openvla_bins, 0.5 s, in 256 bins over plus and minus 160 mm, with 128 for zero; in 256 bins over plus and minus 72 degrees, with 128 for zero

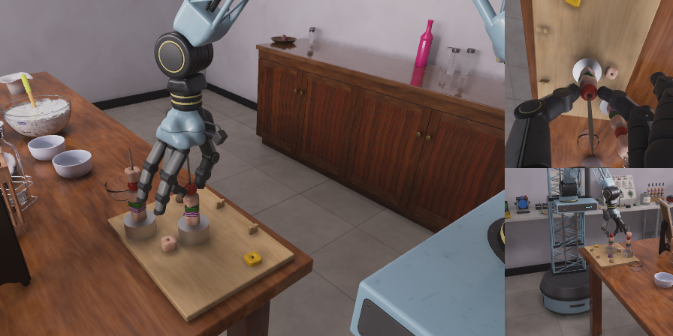R -134 34 832, -4 88 47, -68 32 -66, 25, tips 0 -25 176, 30 100 173, 0 23 178, -30 100 173. Camera 594, 2 -88 -48

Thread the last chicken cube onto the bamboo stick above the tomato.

136 129 120 128 127 128 72 128 120 128 128 141 121 128 136 128 128 140 121
